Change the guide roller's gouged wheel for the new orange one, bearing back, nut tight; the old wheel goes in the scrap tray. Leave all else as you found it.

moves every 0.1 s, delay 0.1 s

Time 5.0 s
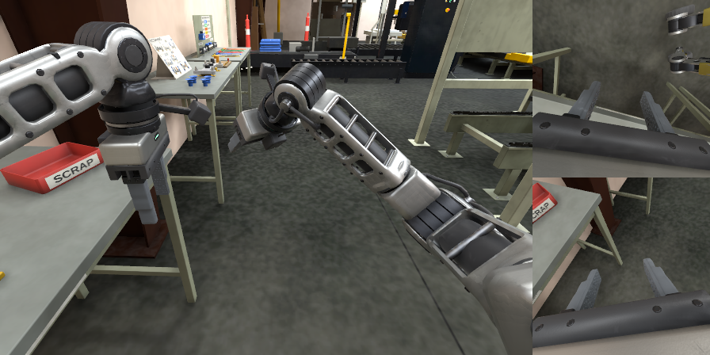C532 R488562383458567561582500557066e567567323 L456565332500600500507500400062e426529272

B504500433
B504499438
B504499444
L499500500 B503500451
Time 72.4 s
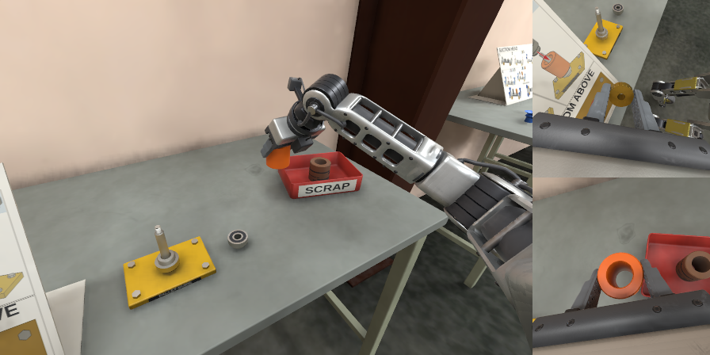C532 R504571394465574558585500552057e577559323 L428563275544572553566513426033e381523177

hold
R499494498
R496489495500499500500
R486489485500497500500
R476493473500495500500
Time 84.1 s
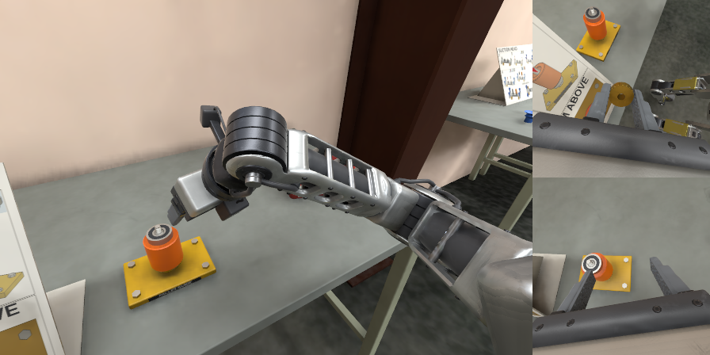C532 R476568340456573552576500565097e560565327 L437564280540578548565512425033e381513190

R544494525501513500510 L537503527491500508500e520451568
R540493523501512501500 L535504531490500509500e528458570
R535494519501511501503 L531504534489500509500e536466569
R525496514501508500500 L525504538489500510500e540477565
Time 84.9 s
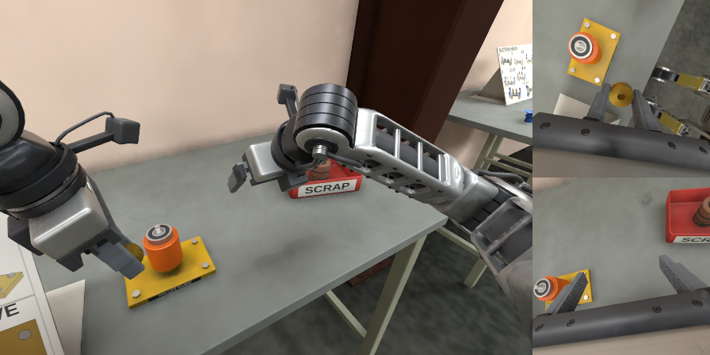C532 R497565352468572561589500546110e578559322 L457567312516597518563504422033e409494245

L490503546491500509500
L490508541491500508500
L493513534492500508500
L497513523494500507500
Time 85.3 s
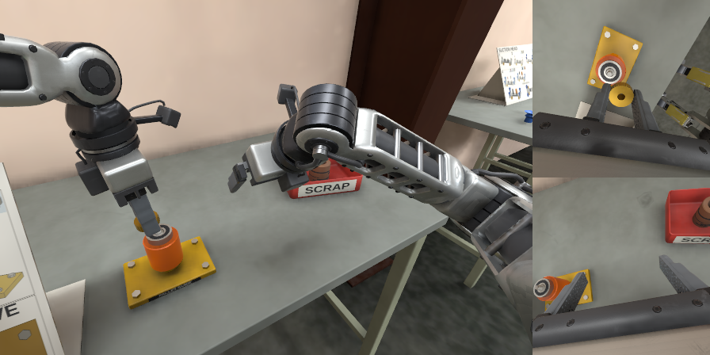C532 R497565352468572561589500546110e578559322 L454571329504600503562500421033e423504262

L499510513497500505500
L499505505499500502500
hold
hold
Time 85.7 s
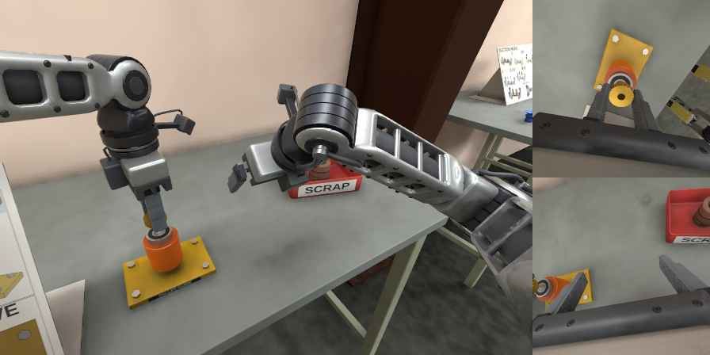C532 R497565352468572561589500546110e578559322 L454573332500600500562500421033e428508265

hold
L499502501
L499505501
L500507501
L500507500
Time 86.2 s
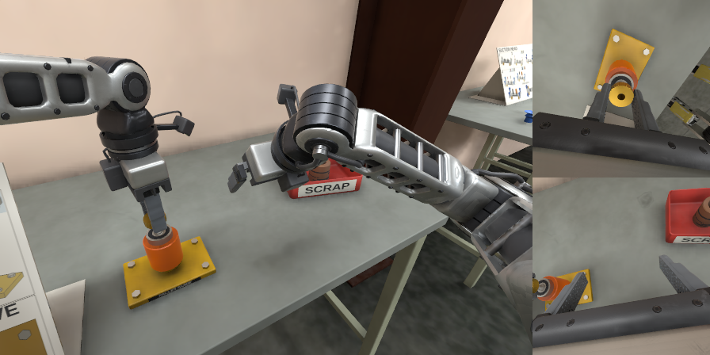C532 R497565352468572561589500546110e578559322 L453575333500600500562500421033e428509266

L500506500
L499504500
L500502500
hold
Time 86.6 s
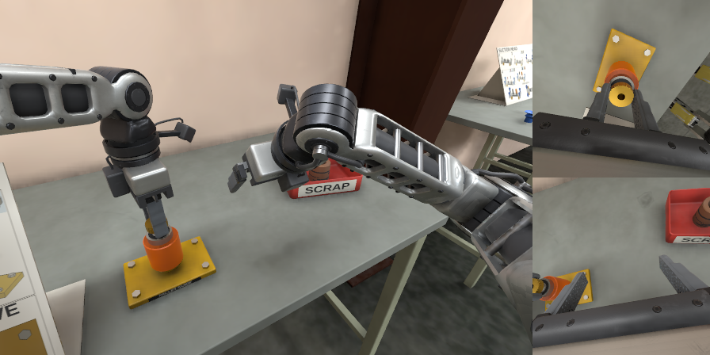C532 R497565352468572561589500546110e578559322 L453577333500600500562500421033e428510266

hold
L500502500500522500500e500501501
L500502500500545500500
L500502501500555500500
L500502501500555500500e497506501
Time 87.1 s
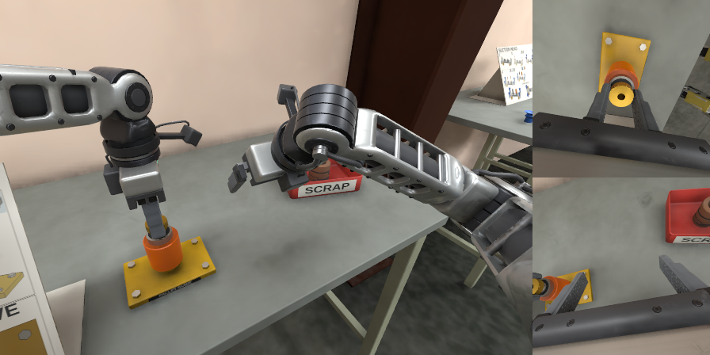C532 R497565352468572561589500546110e578559322 L453577333500600500525500403033e427512266

L500502501500555500500
L500502500500556500500
L500502500500556500500e496507501
L500502500500555500500
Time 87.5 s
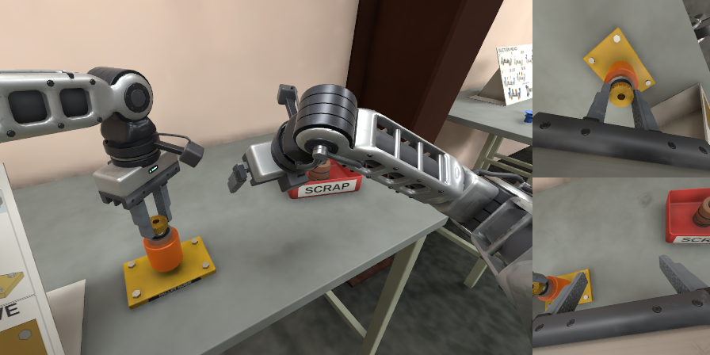C532 R497565352468572561589500546110e578559322 L453577333500600500446500416033e425514267

L500502500500555500500
L500501500500556500500e498504501
L500501500500556500500
R500500500 L500501500500555500500
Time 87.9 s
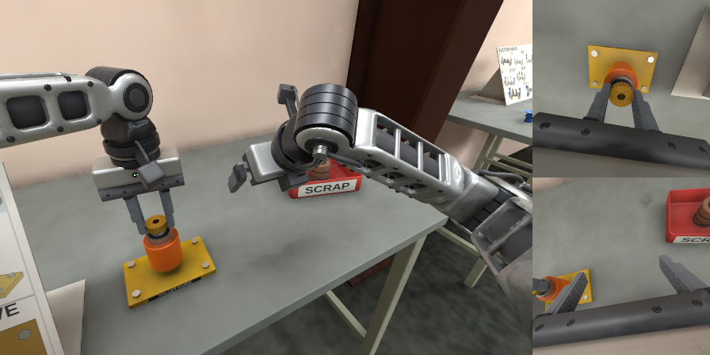C532 R497565352468572561589500546110e578559322 L453577333500600500402500482033e424516267

L500501500500555500500e498506501
L500501500500555500500
L500501500500555500500
L500501500500555500500e499504501
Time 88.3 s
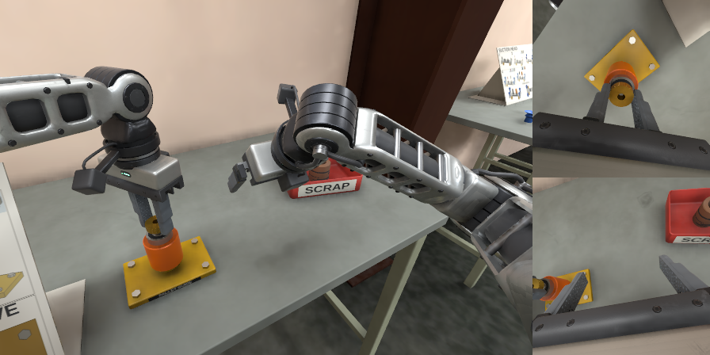C532 R497565352468572561589500546110e578559322 L453577333500600500420500559033e423519267

L500501500500555500500
L500501500500555500500
L500501500500555500500e499504501
L500501500500555500500
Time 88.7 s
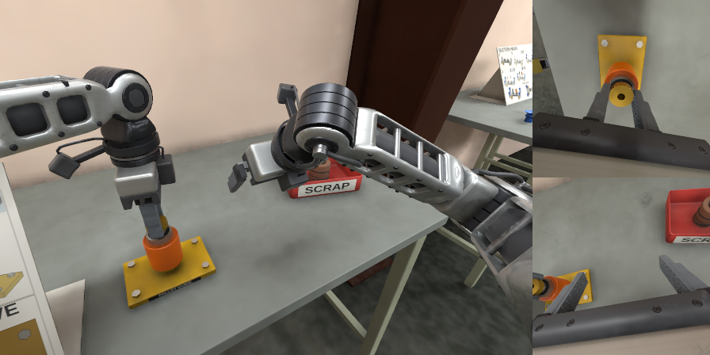C532 R497565352468572561589500546110e578559322 L453577333500600500489500599033e422521267

L500501500500555500500
L500501500500555500500e499503500
L500501500500554500500
L500501500500554500500
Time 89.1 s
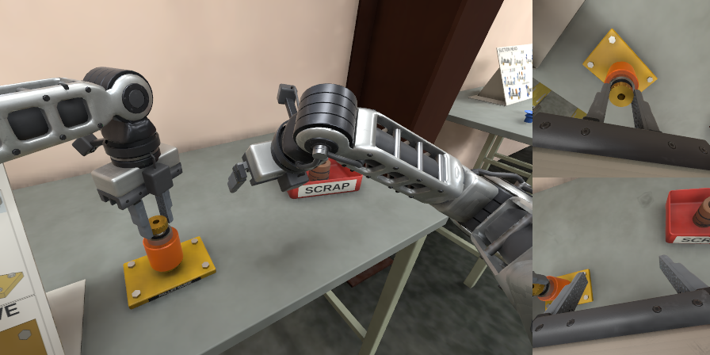C532 R497565352468572561589500546110e578559322 L453577333500600500565500576033e422522268

L500500500500555500500e500502501
L500500501500553500500
L500500501500542500500
L500501501500529500510
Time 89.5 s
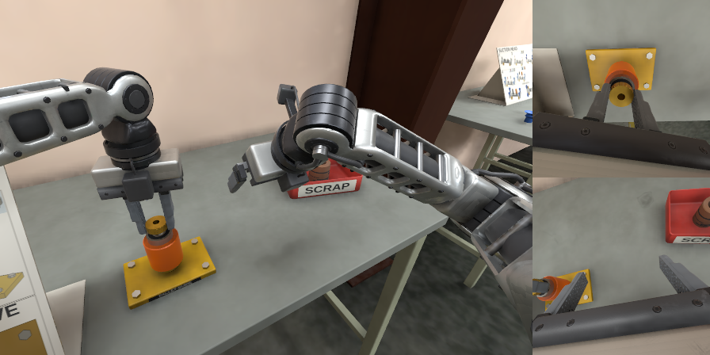C532 R497565352468572561589500546110e578559322 L453577333500600500599500517033e422524268

L500501501500515500500
L500500500
hold
L500500500500496500500
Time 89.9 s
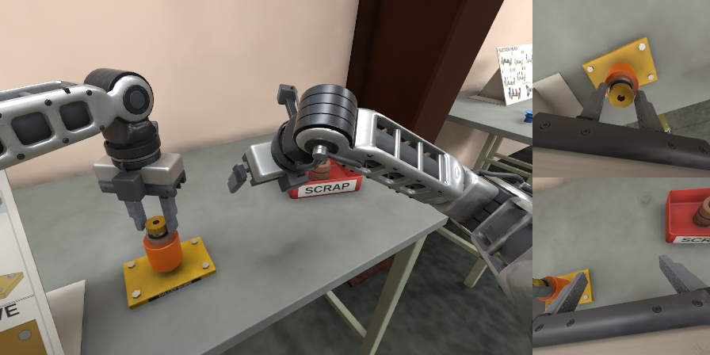C532 R497565352468572561589500546110e578559322 L453577333500600500599500490043e422524268

L500500500500478500500e501496500
L500500500500458500500
L500500500500448500500
L500500500500447500500e501496500
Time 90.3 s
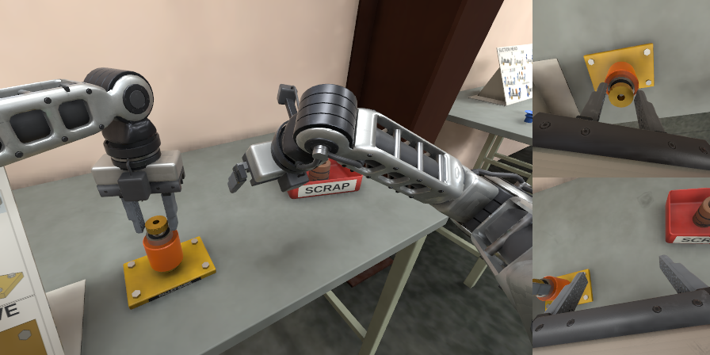C532 R497565352468572561589500546110e578559322 L453577333500600500595500531043e422524268

L500500500500447500500
L500499500500447500500
L500500500500446500500e501495499
L500500500500446500500
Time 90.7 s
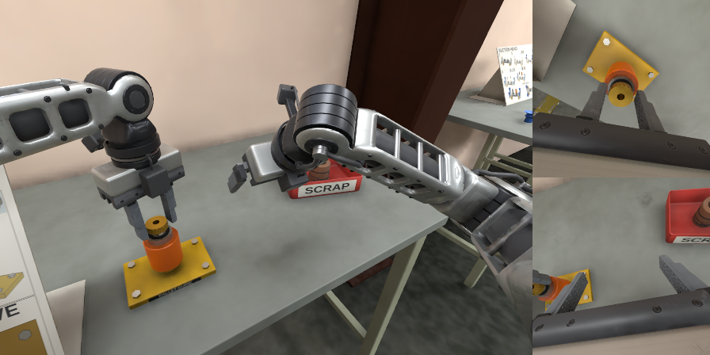C532 R497565352468572561589500546110e578559322 L453577333500600500545500590043e422522267

L500500500500447500500
L500500500500447500500e501497500
L500500500500446500500
L501500500500446500500e502494499
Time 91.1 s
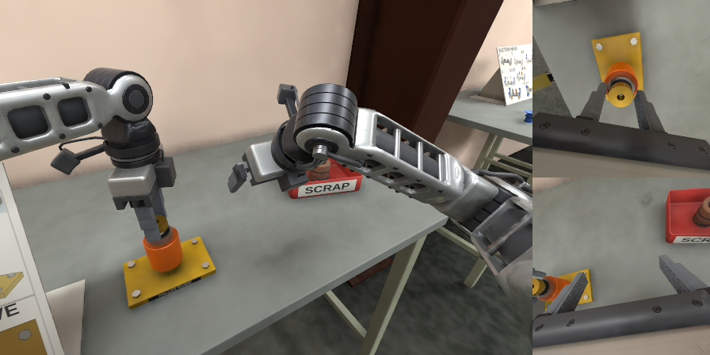C532 R497565352468572561589500546110e578559322 L453577333500600500467500594043e423520267

L500500500500447500500
L500500500500447500500
L499500500500446500500e502494499
L500500500500446500500
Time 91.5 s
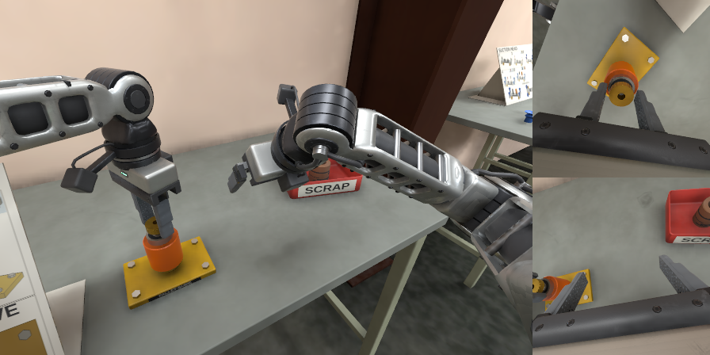C532 R497565352468572561589500546110e578559322 L453577333500600500409500542043e424518267

L500499500500447500500
L500500500500447500500e502494498
L500500500500447500500
L500500500500447500500
